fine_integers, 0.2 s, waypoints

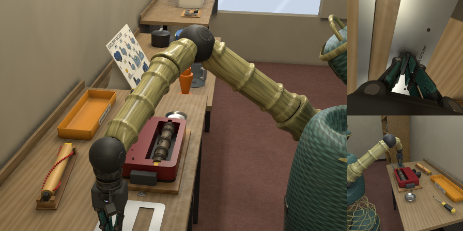R 672 209 -22, -1 1 -100, 100 -3 -1, 12. Camera 432 1051 744, 9 -89 -44, -99 -11 2
67160,20877,-2221,-22446,-21839,40,1162

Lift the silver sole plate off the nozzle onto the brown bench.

67172,20863,-2240,-22444,-21832,64,2980
